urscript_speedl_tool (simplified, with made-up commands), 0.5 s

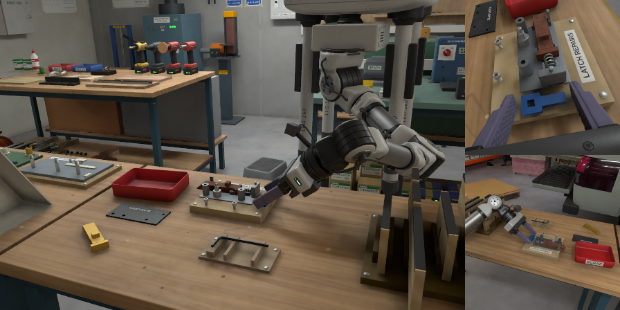R 57 371 784, -73 62 31, 38 -1 92, 66. Base. Camera 404, -1 33 94, 100 4 0

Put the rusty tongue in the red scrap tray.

speedl(in_tool([0.040, 0.000, -0.029, 0.00, 0.00, 0.00]), a=5)
rq_move(195)
set_base([0.000, 0.000, 0.000])
